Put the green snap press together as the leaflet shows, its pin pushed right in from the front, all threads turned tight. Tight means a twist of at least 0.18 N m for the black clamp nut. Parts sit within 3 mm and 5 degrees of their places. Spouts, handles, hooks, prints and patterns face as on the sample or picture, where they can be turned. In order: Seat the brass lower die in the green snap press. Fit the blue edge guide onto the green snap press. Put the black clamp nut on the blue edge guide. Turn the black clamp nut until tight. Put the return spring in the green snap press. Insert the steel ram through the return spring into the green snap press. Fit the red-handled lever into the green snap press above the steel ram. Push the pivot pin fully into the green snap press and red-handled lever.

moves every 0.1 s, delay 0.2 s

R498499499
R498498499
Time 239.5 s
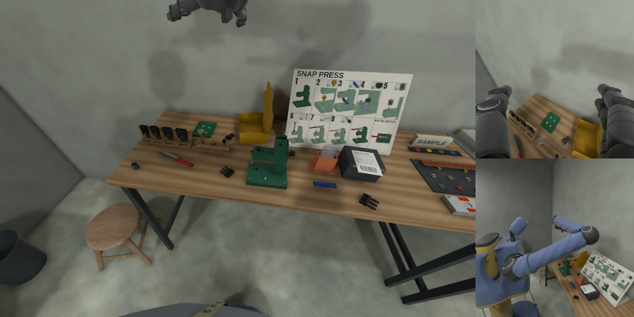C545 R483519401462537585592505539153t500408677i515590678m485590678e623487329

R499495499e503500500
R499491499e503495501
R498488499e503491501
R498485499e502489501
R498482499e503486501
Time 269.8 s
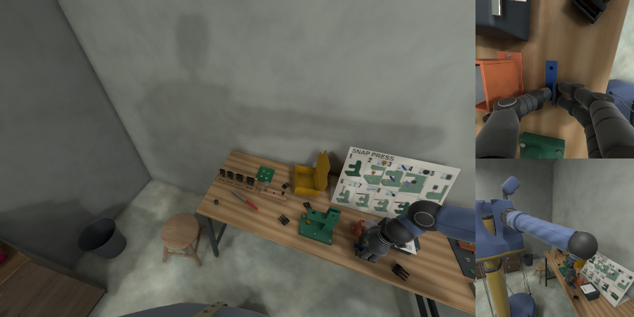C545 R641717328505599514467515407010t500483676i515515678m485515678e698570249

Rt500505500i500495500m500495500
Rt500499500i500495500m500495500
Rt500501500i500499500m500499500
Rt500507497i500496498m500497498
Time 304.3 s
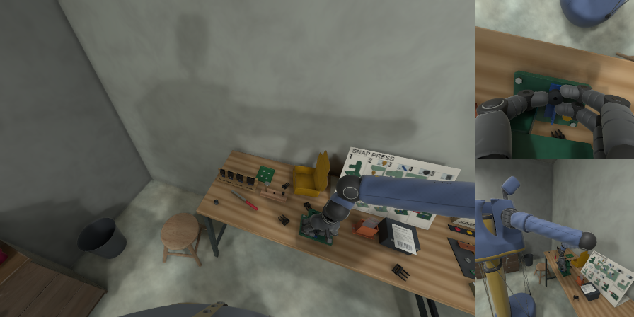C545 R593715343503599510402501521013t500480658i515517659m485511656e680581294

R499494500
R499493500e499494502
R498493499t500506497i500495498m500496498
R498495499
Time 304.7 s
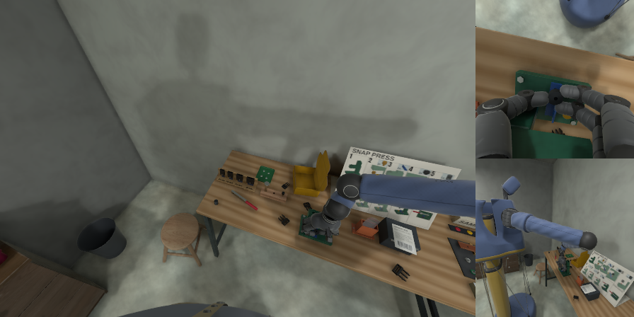C545 R593713342503600509402501521013t500480659i515518660m485512659e679581294

hold
hold
hold
Rm500495497
hold
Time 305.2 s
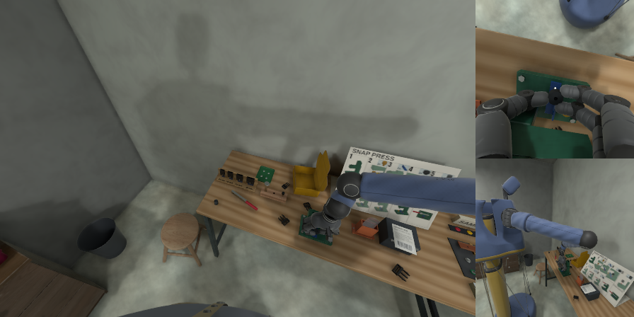C545 R593712342503600509402501521013t500480658i515518660m485512659e679579295

hold
hold
R499499499
R499501499
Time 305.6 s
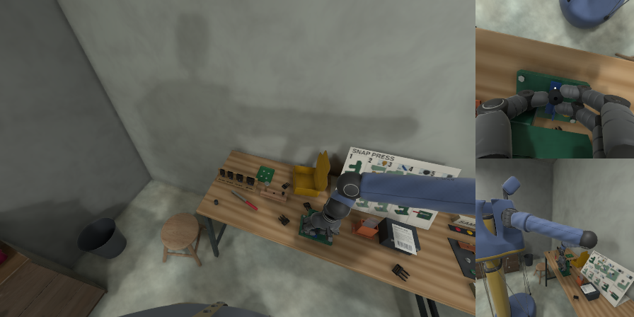C545 R593712342503600509402501521013t500480658i515518660m485511658e679579295

R500503500
R499504500
R499505499
R499506499
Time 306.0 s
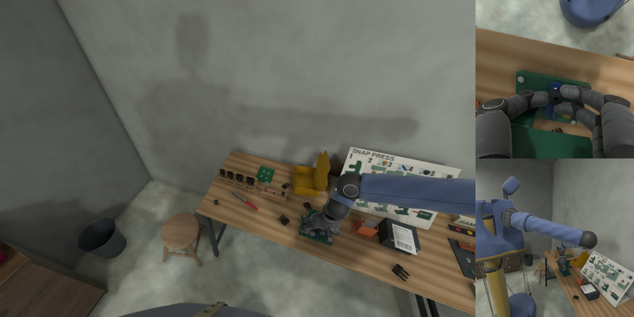C545 R593713342503600509402501521012t500480658i515518660m485511658e679580295

R499505499
R499505499
R500505500
hold
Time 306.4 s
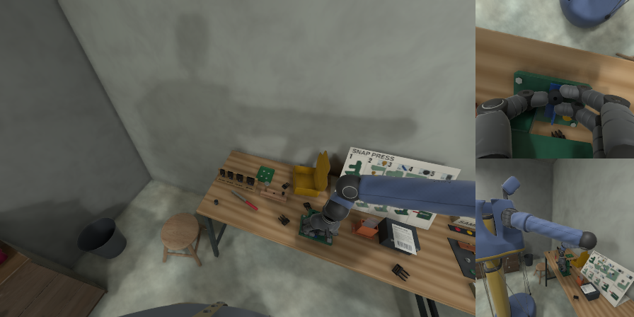C545 R593715343503599510402501521012t500479658i515517660m485510656e679581295

hold
R500502499
R500499499
R499495500
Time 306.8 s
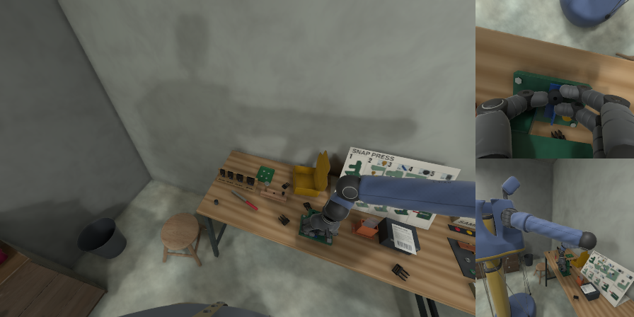C545 R593715343503599510402501521012t500479658i515517660m485510655e679581295

R499492500
R498492499
R498493499
R499496499
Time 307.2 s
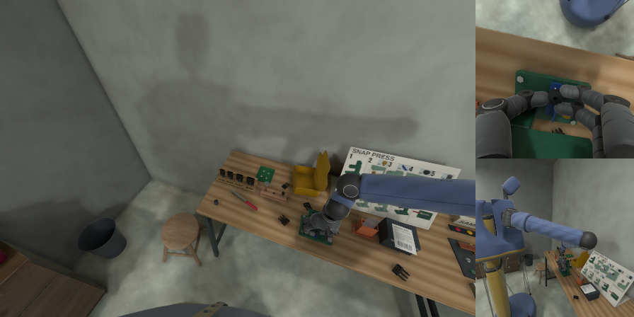C545 R593713342503600509402501521012t500479658i515517660m485511657e679580294

hold
hold
hold
hold
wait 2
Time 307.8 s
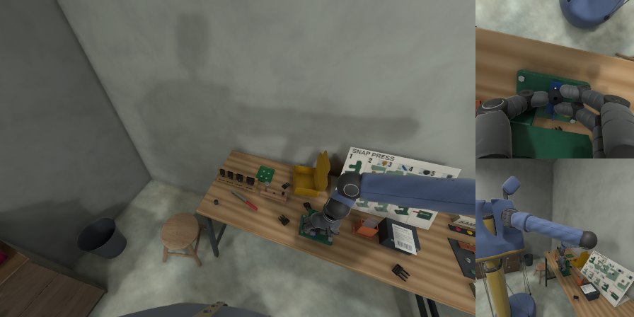C545 R593712342503600509402501521012t500480658i515517660m485511657e679580294

R499499499
R499501499
R499503499
R499504499t500506498
R499505499
R498505499
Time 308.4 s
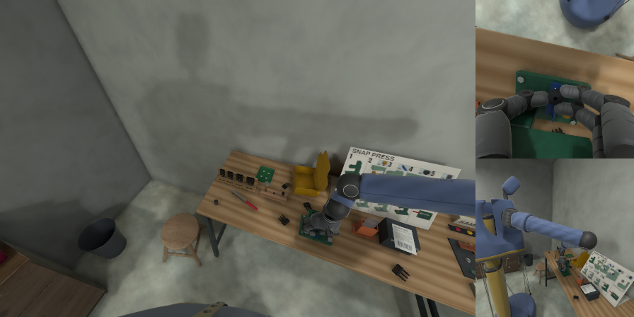C545 R593713342503600509402501521012t500480658i515517660m485511657e679580294

R498504499
R499505499
hold
hold
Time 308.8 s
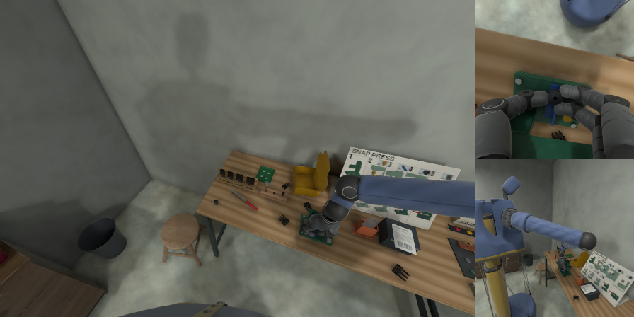C545 R593716342503600509402501521012t500479659i515517660m485511657e679582294

Ri500497499m500495497
hold
Rt500505498i500498500m500496498
Rt500502500i500499500m500499500
Rt500499500i500501500m500501500
Rt500498500i500502500m500502500
Rt500497499i500504500m500503500
Rt500496499i500505500m500504500
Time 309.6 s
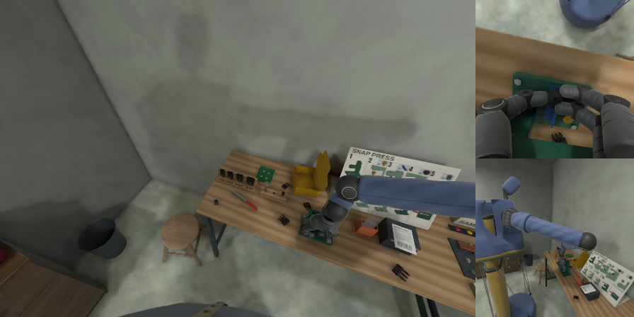C545 R593716342503600509402501521015t500478660i515517660m485512658e679582294

Rt500494500i500507500m500511501
Rt500497500i500504500m500511502
Rt500499500m500508502
Rt500501499
